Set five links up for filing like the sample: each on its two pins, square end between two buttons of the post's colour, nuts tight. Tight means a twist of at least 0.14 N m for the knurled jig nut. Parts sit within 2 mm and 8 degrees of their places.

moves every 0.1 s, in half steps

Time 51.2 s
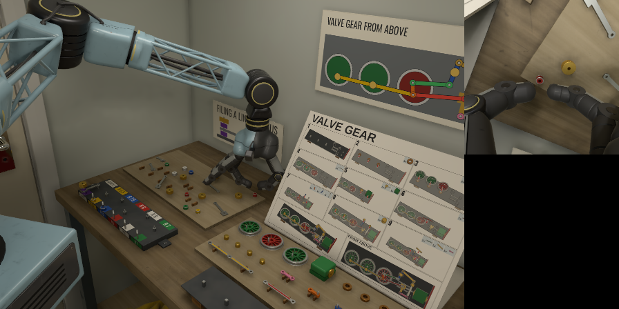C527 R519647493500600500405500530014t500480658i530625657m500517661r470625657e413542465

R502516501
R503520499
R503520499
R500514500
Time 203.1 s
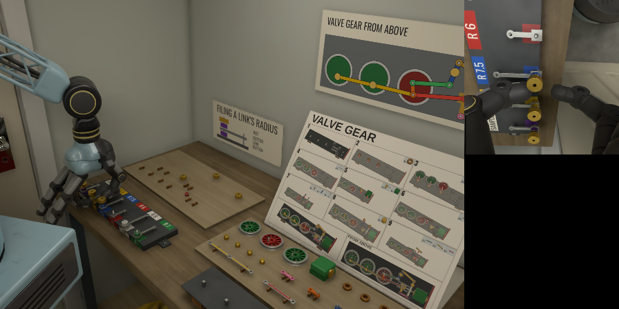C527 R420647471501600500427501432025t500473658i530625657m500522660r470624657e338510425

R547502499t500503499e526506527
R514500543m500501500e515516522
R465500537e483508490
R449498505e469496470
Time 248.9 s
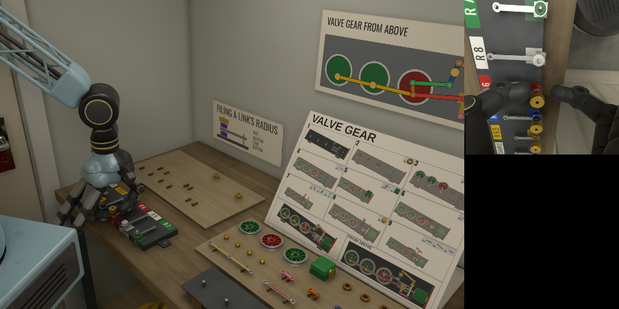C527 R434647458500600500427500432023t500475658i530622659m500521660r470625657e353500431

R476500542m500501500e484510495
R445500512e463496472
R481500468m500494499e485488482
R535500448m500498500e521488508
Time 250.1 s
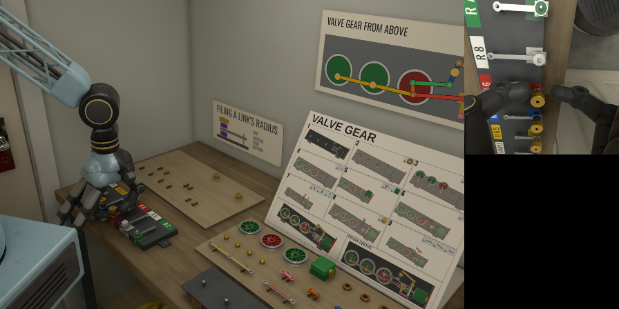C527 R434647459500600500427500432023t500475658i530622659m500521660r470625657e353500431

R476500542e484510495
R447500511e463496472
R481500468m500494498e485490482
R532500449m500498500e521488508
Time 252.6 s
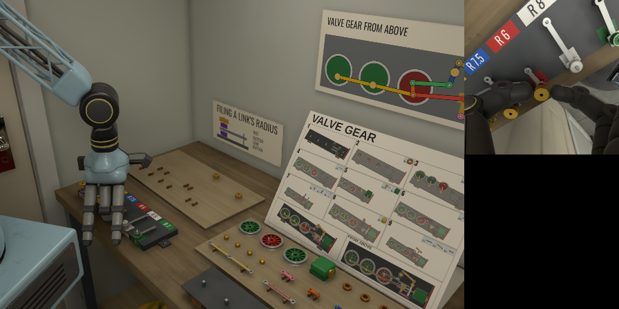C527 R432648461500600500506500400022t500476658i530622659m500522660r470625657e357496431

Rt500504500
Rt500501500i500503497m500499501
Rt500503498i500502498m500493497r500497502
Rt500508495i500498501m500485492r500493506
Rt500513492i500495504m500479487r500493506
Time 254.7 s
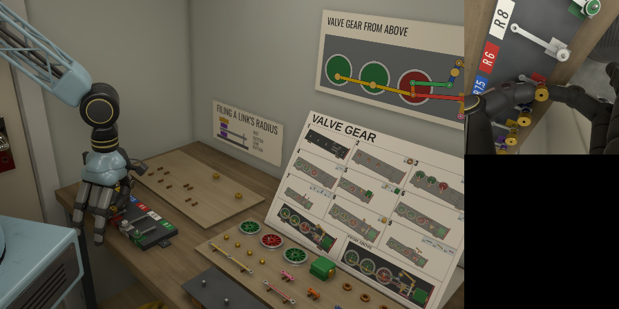C527 R432648461500600500458500409012t500481657i530595676m500516659r470596676e354499431

R499498502500558500500
R500500500500560500500
R500500500500560500500
R500498500498560499500
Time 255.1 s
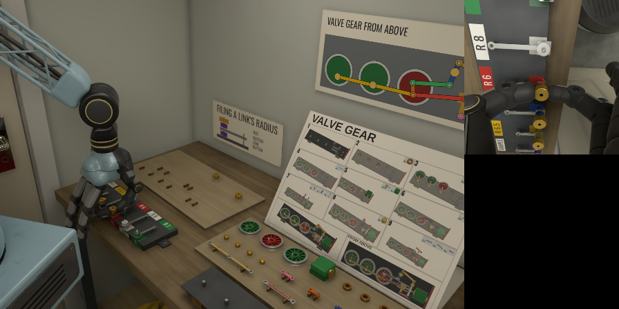C527 R432648461500600500423500436012t500481657i530595676m500516659r470596676e352501430

R500498500498560499500e483514497
R499500502500558500500
R499500502500558500500
R500500500500560500500
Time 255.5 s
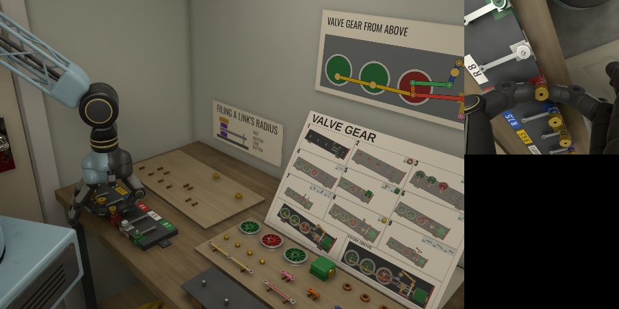C527 R432648461500600500403500474012t500481657i530595676m500516659r470596676e350503430

R500500500501560498500
R500498500500548500500e489512498
R500498500500526500500
hold
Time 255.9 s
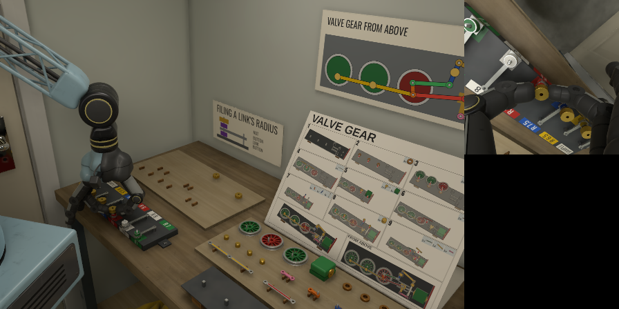C527 R432648461500600500400500506012t500481657i530595676m500516659r470596676e348505430

R500500500500496500500
hold
hold
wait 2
Rt500507496m500488494
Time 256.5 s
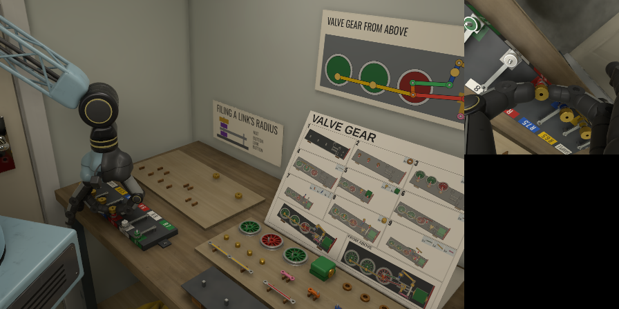C527 R432648461500600500400500504012t500481657i530595676m500516659r470596676e348505430

Rt500501500m500498500
Rt500499500m500500501
Rm500500499
Rt500499499m500500499
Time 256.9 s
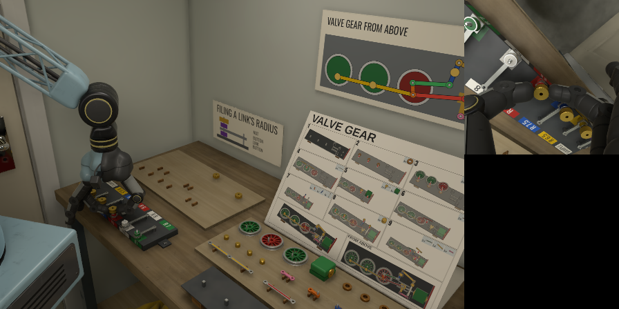C527 R432648461500600500400500504016t500479658i530595676m500518659r470596676e348505430

Rm500500499
Rt500496500m500504500
Rt500494500i500514493m500506500r500514492
Ri500520489m500507500r500520488
Rt500498500i500519488m500503500r500522486
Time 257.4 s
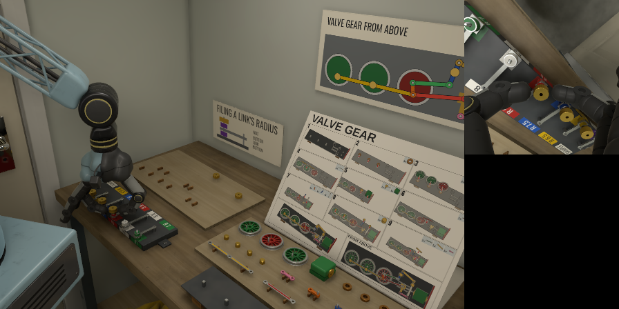C527 R432648461500600500400500505028t500473657i530610668m500524659r470611668e348505430

Ri500515489m500501501r500516489
Ri500511492r500509492
Rr500504496
Rt500500501i500503497r500505496
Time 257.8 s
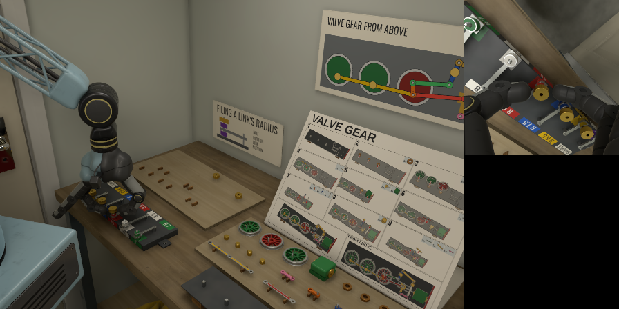C527 R432648461500600500400500505028t500474657i530623658m500525660r470619662e348505430

R500492500r500505496
R502476501i500504497
R509460508500496500500r500503497
R524452519500486500500i500504496
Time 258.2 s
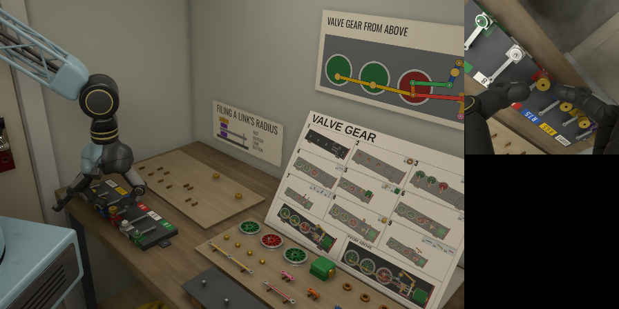C527 R433642462500600500400500502028t500473658i530624657m500525660r470624658e348502428

R545456538500474500500i500501499
R567470560500464500500
R582486573500456500500
R590496580500450500500e574524559
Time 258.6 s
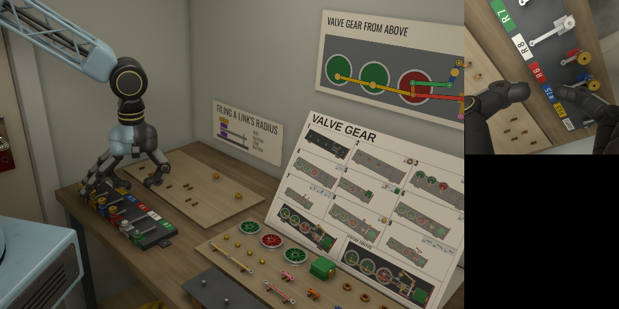C527 R447636475500600500404500474028t500473658i530625657m500525660r470625657e359500435

R590498580500448500500
R590500580500450500500
R590500580503450499500
R592500581503450499500
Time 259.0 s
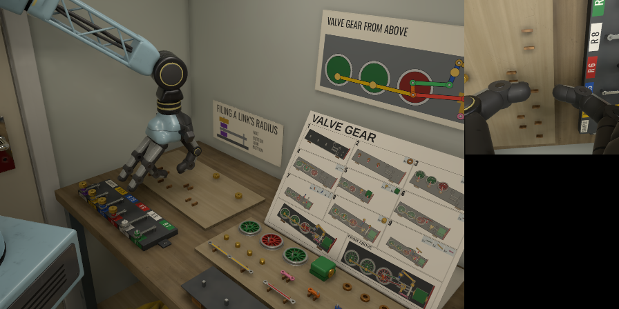C527 R467636493500600499421499439028t500473658i530625657m500525660r470625657e377506447

R590500580503450499500
R590502580503450499500
R585508577503452499500
R575524569503456499500
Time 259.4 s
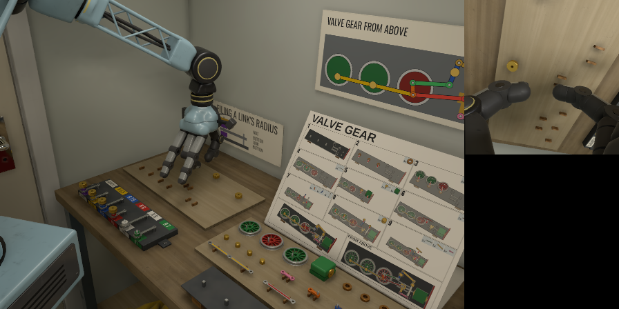C527 R485638510500600499448499415028t500473658i530625657m500525660r470625657e397513455

R560540556503466499500
R539550536503478499500
R519544518503488499500
R505530507
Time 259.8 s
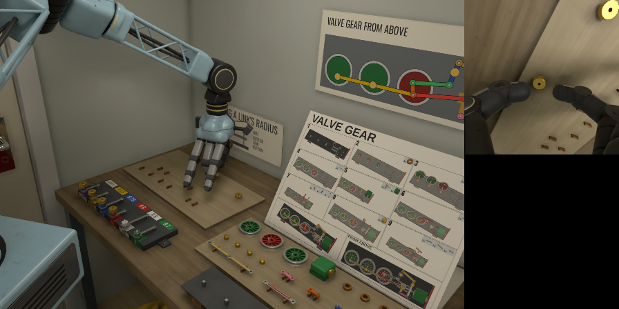C527 R493646516500600499461499408028t500473658i530625657m500525660r470625657e408523460

R499516502
R498508499
hold
hold
hold
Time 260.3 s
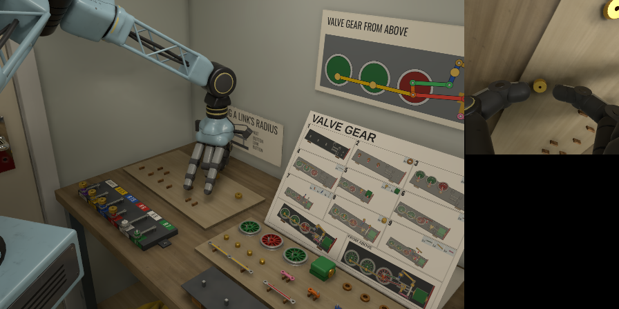C527 R493648517500600500461500408028t500473658i530625657m500525660r470625657e408524460

R496506502
R495514504
R497520505500498500500
R499518502
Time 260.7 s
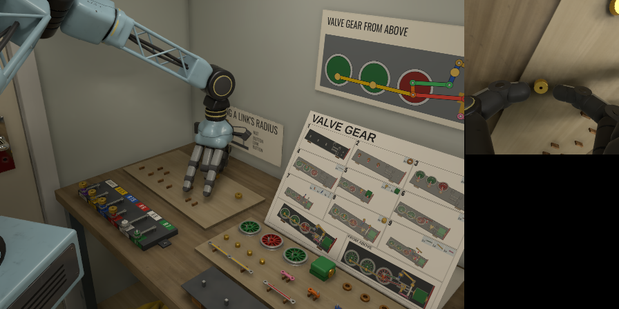C527 R492650517500600500461500408028t500473658i530625657m500525660r470625657e409525461

R500514500
R501510498
hold
hold
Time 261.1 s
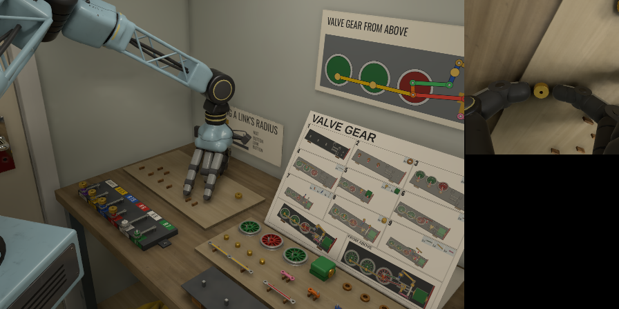C527 R492653517500600500462500407028t500473658i530625657m500525660r470625657e409527461

R500498500
hold
Rt500502500m500498500
Rt500505500m500495500
Rm500495500
Rt500504500m500495500
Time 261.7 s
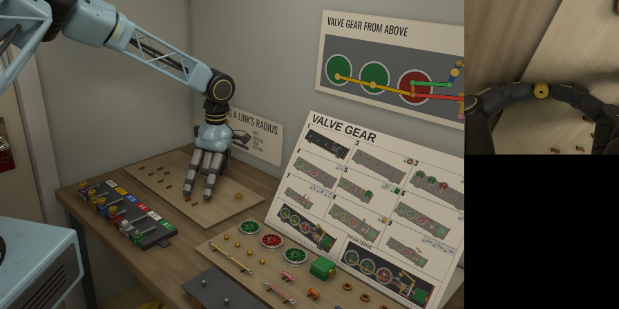C527 R492653517500600500462500407021t500477658i530625657m500521660r470625657e409527461

Rt500503500m500495500
Rt500503500m500495500
Rt500499499m500499499
Rt500500498i500496503m500497497r500496503
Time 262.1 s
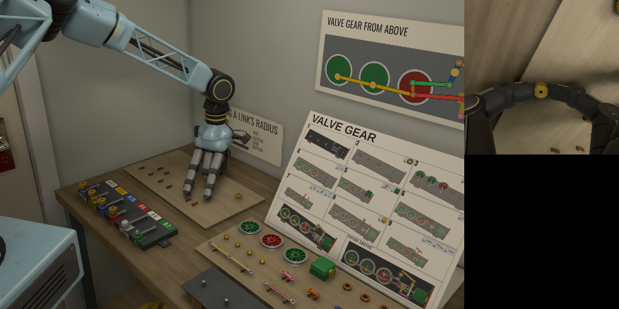C527 R492653517500600500462500407016t500478658i530625657m500518661r470625657e409527461

R499498497t500501498i500493506r500493506
R491482488500498500500t500503499i500493506m500496499r500492506
R478462474500496500500i500492506r500492506
R458446448500490500500i500492506r500492506
